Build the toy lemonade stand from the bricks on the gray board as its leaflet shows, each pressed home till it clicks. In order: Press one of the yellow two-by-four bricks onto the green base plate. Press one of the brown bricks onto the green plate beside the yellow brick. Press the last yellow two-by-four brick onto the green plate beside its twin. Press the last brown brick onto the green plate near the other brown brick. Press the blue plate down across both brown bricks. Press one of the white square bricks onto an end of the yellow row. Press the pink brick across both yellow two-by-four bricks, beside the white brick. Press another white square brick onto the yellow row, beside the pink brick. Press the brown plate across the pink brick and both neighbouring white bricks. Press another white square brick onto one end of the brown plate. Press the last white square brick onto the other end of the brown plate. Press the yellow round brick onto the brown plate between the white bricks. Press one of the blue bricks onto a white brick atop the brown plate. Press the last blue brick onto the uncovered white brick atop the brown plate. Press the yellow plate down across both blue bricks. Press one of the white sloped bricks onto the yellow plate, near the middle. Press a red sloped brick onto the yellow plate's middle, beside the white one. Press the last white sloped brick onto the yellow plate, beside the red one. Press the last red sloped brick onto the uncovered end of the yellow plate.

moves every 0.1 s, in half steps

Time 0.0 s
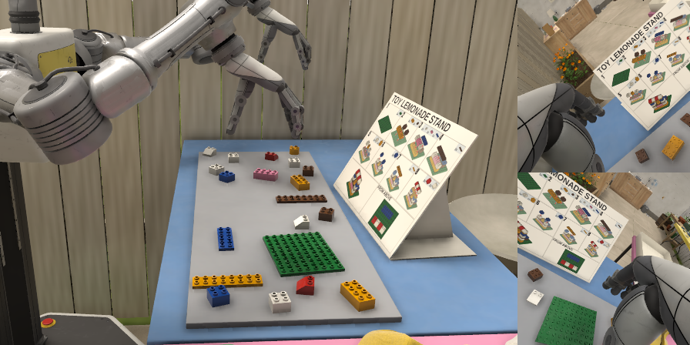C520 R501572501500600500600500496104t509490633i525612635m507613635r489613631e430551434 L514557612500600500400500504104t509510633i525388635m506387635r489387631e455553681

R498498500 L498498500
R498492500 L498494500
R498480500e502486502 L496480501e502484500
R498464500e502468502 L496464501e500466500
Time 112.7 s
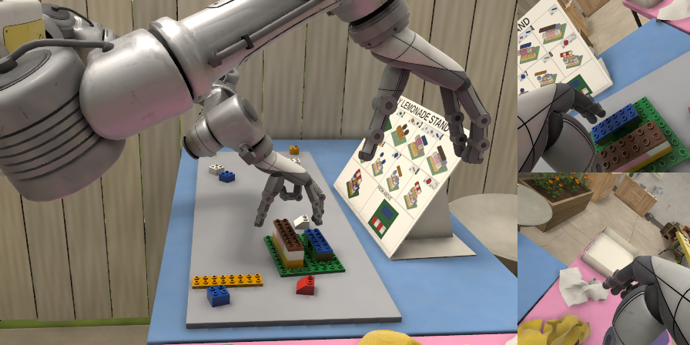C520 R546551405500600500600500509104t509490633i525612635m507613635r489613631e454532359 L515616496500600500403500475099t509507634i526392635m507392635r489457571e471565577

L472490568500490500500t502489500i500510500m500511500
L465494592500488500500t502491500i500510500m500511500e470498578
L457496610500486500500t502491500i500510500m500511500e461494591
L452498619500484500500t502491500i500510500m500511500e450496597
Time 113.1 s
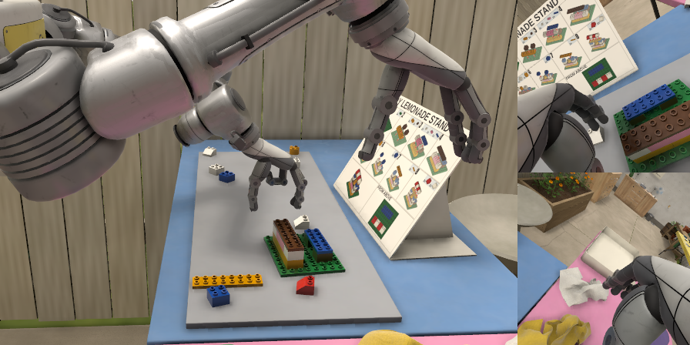C520 R546551406500600500600500509104t509490633i525612635m507613635r489613631e454533359 L508615515501600500406501466072t511494634i526405636m507407635r489457571e464564594

R496498501 L451500623500484502500t502490500i500511500m500511500e439496597
L453502623500484502500t502490500i500511500m500510500e431490597
L451502623500482502500t502491500i500505500m500505500e424484594
L452504625500482502500t500497500i500504500m500503500e417480590
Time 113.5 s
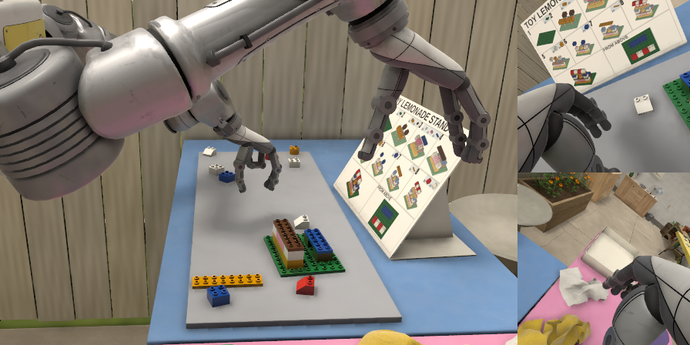C520 R546551405500600500600500509104t509490633i525612635m507613635r489613631e453533359 L498615541501600499411500455047t513482634i526418636m507419635r489457571e449562616

L452504625502484502500t500497500e412472585
L451504623502484502500i500503500m500502500e407464580
L451504623500482502500t500501500i500501500m500501500e401458573
L451504623500482500500t500499500m500499500e398448565
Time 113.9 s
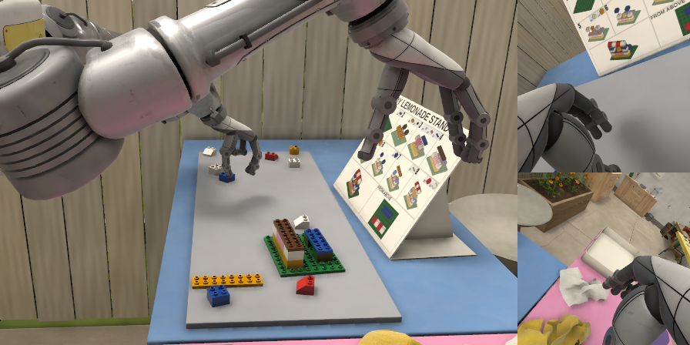C520 R546551406500600500600500509104t509490633i525612635m507613635r489613631e454533359 L488616568500600500417500444043t514479634i526420636m507421635r489457571e427555634

L451506623500484500500m500499500
L453508621500484500500
L453508621500484500500m500501500
L454510619502484502500
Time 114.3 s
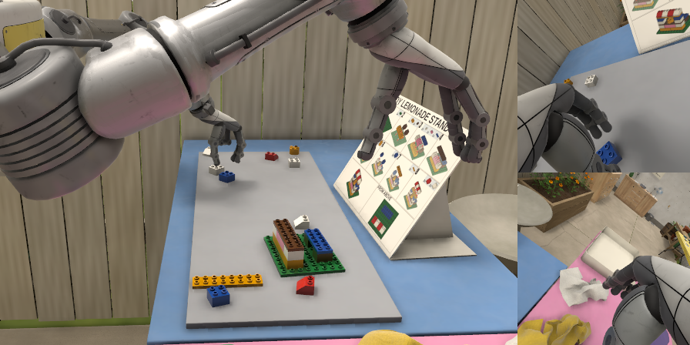C520 R546551406500600500600500509104t509490633i525612635m507613635r489613631e454533359 L479618592500600499424500435043t514479634i526420636m507420635r489457571e403541645

L460514605502484500500
L467518583500488500500
L479522552500492500500
L489520523e498494500
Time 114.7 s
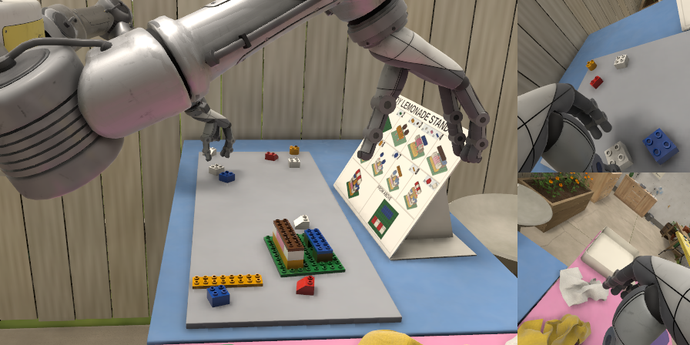C520 R546551406500600500600500508104t509490633i525612635m507613635r489613631e454533359 L471622614500600500431500428042t514479634i526420636m507421635r489457571e391532647

L495510507e502500502
Le504504499
hold
L498498498
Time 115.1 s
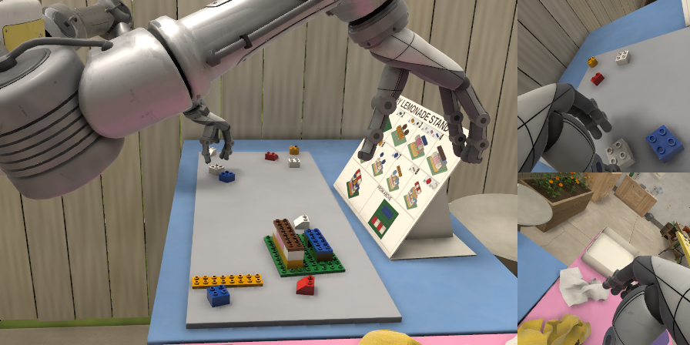C520 R546551406500600500600500509104t509490633i525612635m507613635r489613631e454533359 L470623615500600500431500427042t514479634i526420636m507421635r489457571e391532647

L498504498
L498516498
L498526498
L498528498
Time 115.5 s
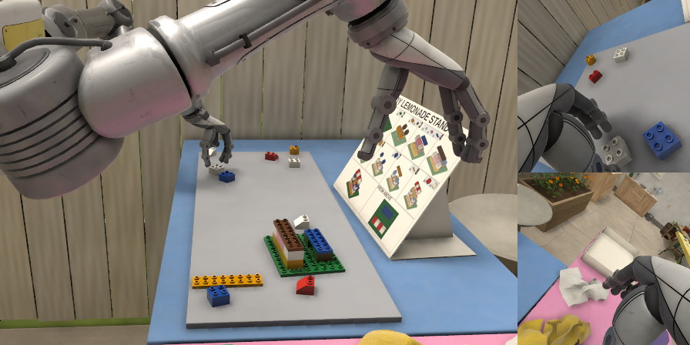C520 R546551406500600500600500509104t509490633i525612635m507613635r489613631e454533359 L470627614500600500431500427042t514479634i526420636m507421635r489457571e392534647

L498522498t500497500i500503500m500502500
L498514498t501494500i500507500m500506500
L498506500t501491500i500510500m500509500
Lt502490500i500506500m500511500
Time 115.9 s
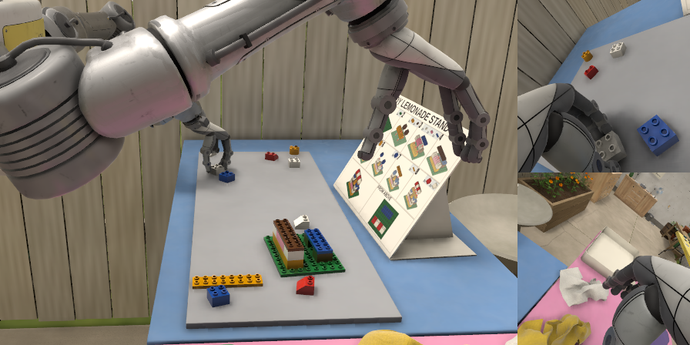C520 R546551406500600500600500509104t509490633i525612635m507613635r489613631e454533359 L470631614500600500431500427031t515473634i526427636m507426635r489457571e393537647

Lt500499500i500506500m500505500
Lt501492498i499506498m500504498r500500499
Lt502478493i498512496m500509495r500500497
L500494498t504464486i498516494m499514493
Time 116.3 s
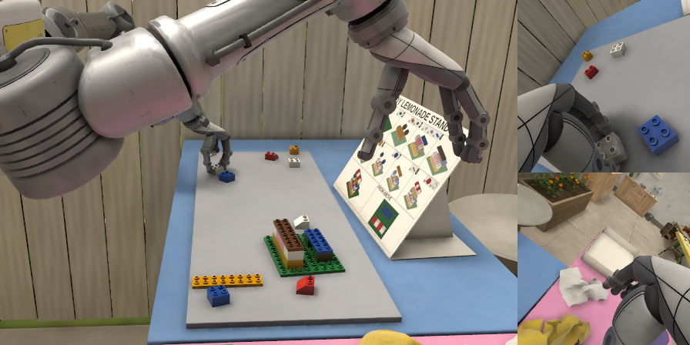C520 R546551406500600500600500508104t509490633i525612635m507613635r489613631e454533359 L470631614500600500431500427027t515472634i525430635m507429635r489456570e393537647

L500476498t504465486m499515493r500500497
L502458489500502500500t504465486i498518494m499516493r500500497
L511446465500506500500t504466487i497519494r500500497
L523444436502510500500t504466487m499517493r500500497
